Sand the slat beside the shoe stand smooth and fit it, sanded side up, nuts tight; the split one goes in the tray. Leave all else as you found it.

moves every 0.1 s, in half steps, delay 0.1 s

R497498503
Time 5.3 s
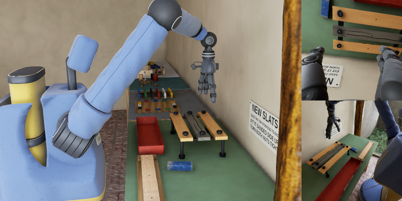C513 R568587652500600500489500599153t500408677i515590678m485590678e511491554

E495510
E482534
E468560
E461575
E466566
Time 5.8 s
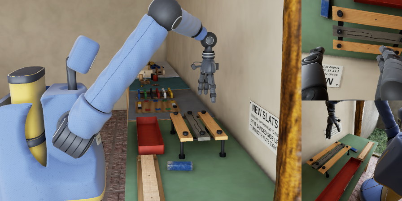C513 R568587652500600500489500599153t500408677i515590678m485590678e511491554

hold
hold
hold
hold
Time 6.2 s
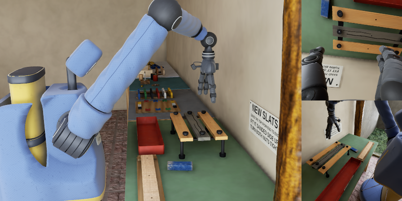C513 R568587652500600500489500599153t500408677i515590678m485590678e511491554

hold
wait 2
B499502499
B496508496
B492517490
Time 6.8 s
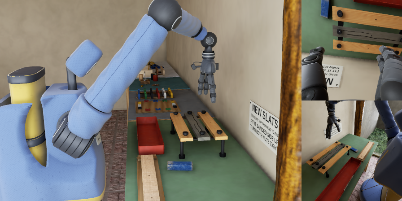C513 R568587652500600500489500599153t500408677i515590678m485590678e511491554

R495496505 B488527484
B484536479
B480544475
B477551471
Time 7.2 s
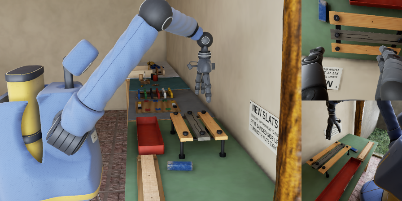C513 R563587655500600500494500600153t500408677i515590678m485590678e502491560

B474557467
B473561464
B472564463
B471565463
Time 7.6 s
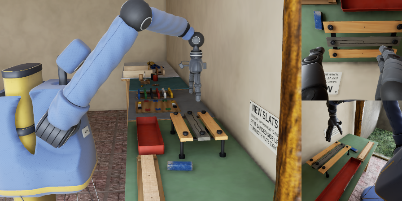C513 R553587662500600500503500600153t500408677i515590678m485590678e485491572

B471564463
B472562464
B474558467
B476554470
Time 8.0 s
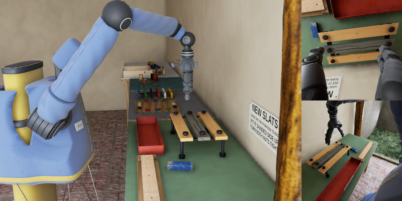C513 R544587670500600500514500599153t500408677i515590678m485590678e466491588

B479547473
B483538477
B487529483
B491520489
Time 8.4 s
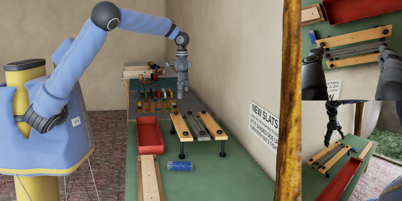C513 R538587677500600500521500598153t500408677i515590678m485590678e454491601

B495510494
hold
hold
hold
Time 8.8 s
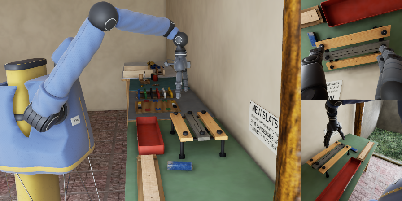C513 R537587678500600500523500597153t500408677i515590678m485590678e450491605

hold
hold
hold
hold
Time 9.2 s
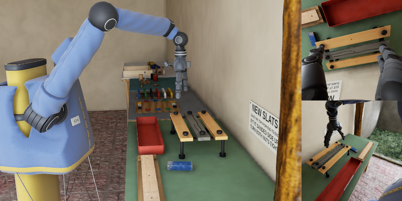C513 R537587678500600500523500597153t500408677i515590678m485590678e450491605

hold
R498494502
R499482504e504488501
R499468504e504472501
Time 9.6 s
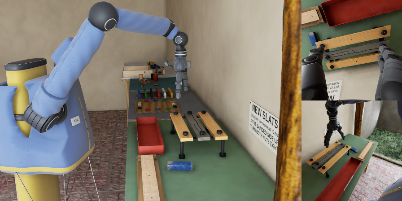C513 R537586678500600500523500597153t500408677i515590678m485590678e450491605

R498456502e504460499
R496450503e502458502
R498444502e501456504
R498450502e503458504
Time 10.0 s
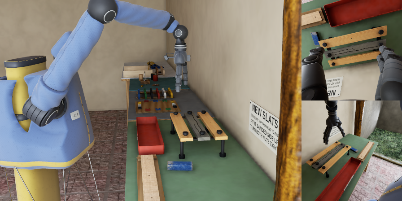C513 R537577678500600500523500597153t500408677i515590678m485590678e450483605

R498456502e504460501
R498456502e506462499
R498454502e504460501
R498454502e504460501
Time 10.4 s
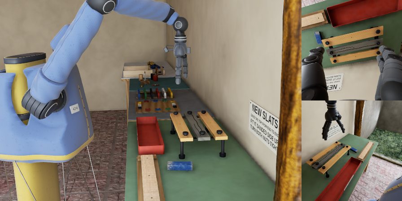C513 R537567678500600500522500597153t500408677i515590678m485590678e449474606

R499456504e504460501
R499458504e506462499
R498458502e506462499
R498456502e504460499
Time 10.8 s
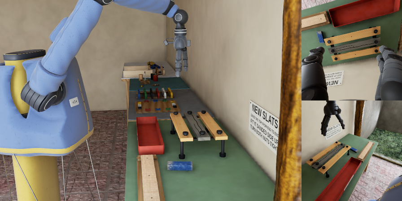C513 R537559678500600500523500597153t500408677i515590678m485590678e450465606

R498454502e504458501
R497458505e506460499
R497470505e510466497
R498484502e510482497
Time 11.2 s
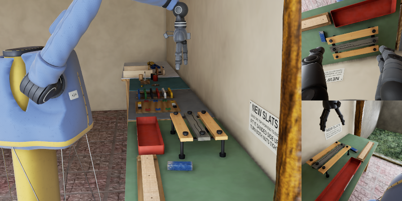C513 R537550678500600500523500597153t500408677i515590678m485590678e450456606

hold
hold
hold
hold
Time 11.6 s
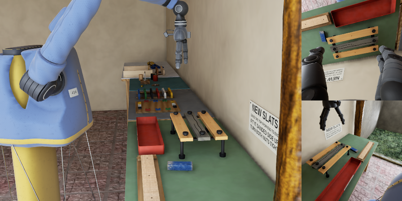C513 R537550678500600500523500597153t500408677i515590678m485590678e450454605

R495510491t500501500i500499500m500499500
R492526471500498500500t500510500i500490500m500490500
R490548447500496500500t500512500i500488500m500488500
R490562429500496500500t500511500i500489500m500489500
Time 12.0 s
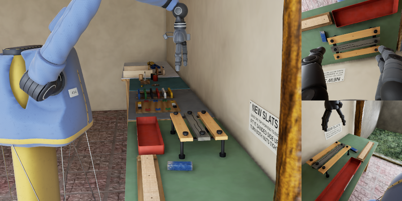C513 R536553674500600500522500598148t500414677i515584679m485584679e451455602

R488572419500496500500t500508499i500490499m500490499e503532423
R486574417500496500500t500507500i500489500m500489500e497532424
R484576417500494500500t500506500i500489500m500489500e497534424
R486576417t500506500i500489500m500489500e499538425
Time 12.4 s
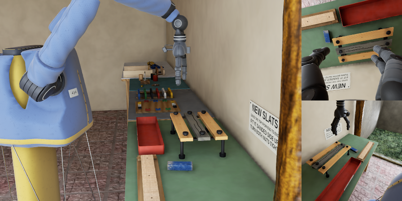C513 R534569657500600500519500598123t500425677i515570678m485570678e450460586

R488576415500496500500t500507500i500489500m500489500e498538428
R486576417498494500500t500507500i500489500m500489500
R486576417t500508500i500489500m500489500
R486574417500496498500t500509500i500488500m500488500
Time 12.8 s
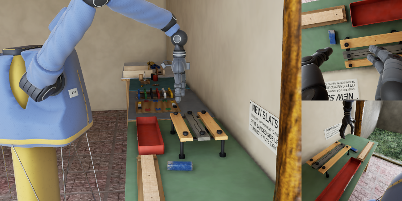C513 R531586639499600500514500599102t500433677i515558678m485558678e449468571

R486576415500496498500t500509500i500488500m500488500e490542433
R486576415500494500500t500509500i500490500m500490500e496556428
R486574417500494500500t500509500i500495500m500495500e499572421
R488576417498496500500t500509500i500496500m500496500e497572426
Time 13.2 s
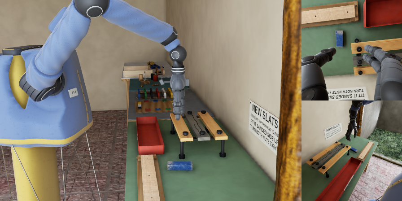C513 R528602621500600501511499599079t500444677i515545678m485545678e448477556

R487576425498496498500t500511500e496574430
R489572439498496498500t500503499i500495499m500495499e501578435
R492570459t500516497i500486497m500486497
R497568478t500503500i500498500m500498500
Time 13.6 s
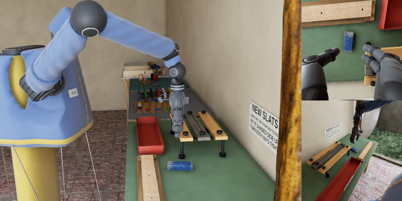C513 R526618605500600500508500600065t500453677i515541678m485541678e447493541

R497566496500500500500i500504501m500504501
R498568500
R498568500e523564480
R498568502e523570480
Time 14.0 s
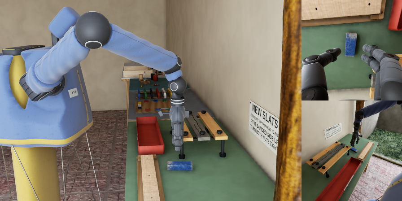C513 R526633603500600500508500600062t500457677i515541678m485541678e450502537

R498558502e518556485
R499542504
R499522504
hold
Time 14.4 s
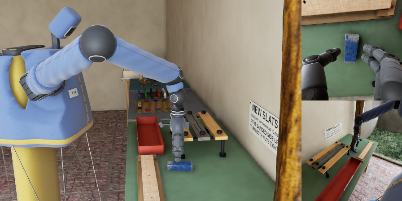C513 R526644603500600501508499600063t500457677i515542678m485541678e454513534

hold
hold
hold
R501500504m500503500
R502504502496500501500m500504499
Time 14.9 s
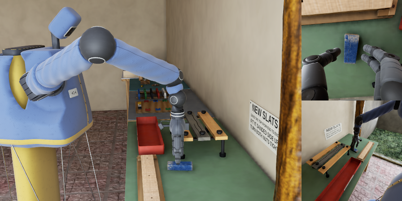C513 R526645603500600501508499600062t500457677i515542678m485540678e454514534

R504508501496502501500
R504508501496502501500
R504506501496502501500
R502506502
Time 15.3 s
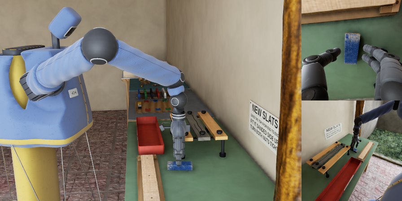C513 R527647603500600500510500600064t500457677i515542678m485543678e456515535

R500508502
R498508502
R498508502
R498508502m500499501
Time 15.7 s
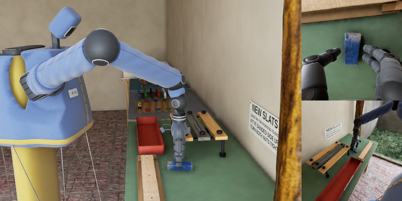C513 R528649602500600499510501599064t500457677i515542678m485544677e457516535

R500508502
R500508502
R498510502m500499500
R498510502m500499500
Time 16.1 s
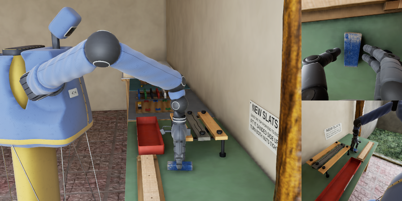C513 R528652602500600499510501599064t500457677i515542678m485543678e458518535

R498510502
R498508502
R498508502
R498508502
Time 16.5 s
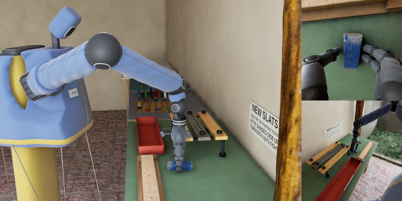C513 R528654602500600499510501599064t500457677i515542678m485542678e459519535

R498510502e504506501
R498496502e500504498
R498496500i500501500
hold
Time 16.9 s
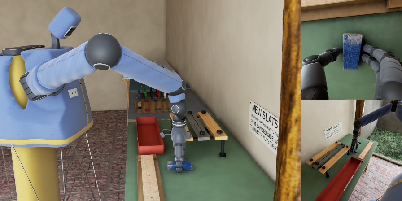C513 R528655603500600499510501600063t500457677i515542678m485542678e459520535

hold
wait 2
R498492502t500504500i500497500m500496500
R498486502t500505500i500495500m500495500
Rt500505500m500495500
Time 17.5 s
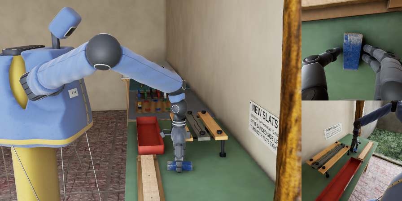C513 R528655602500600499510501599063t500457677i515542678m485542678e459520535

Rt500506500i500495500m500495500
Rt500506500i500495500m500495500
R500496502t500506500i500495500m500495500
Rt500506500i500495500m500495500
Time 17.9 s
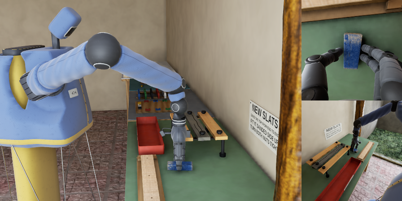C513 R528654602500600499510501599050t500464677i515536678m485536678e458519535

Rt500506500i500495500m500495500
Rt500508498i500495499m500494499
Rt500523492i500483495m500482495
Rt500537483i500471490m500471490
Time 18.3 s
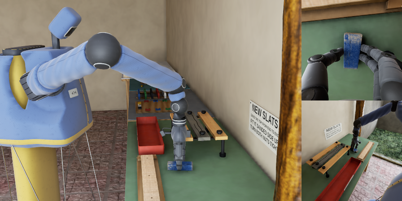C513 R528653602500600499510501599043t500468677i515533678m485533679e458519535

Rt500541480i500467488m500467487
Rt500541480i500466488m500465487
hold
R497494505
hold
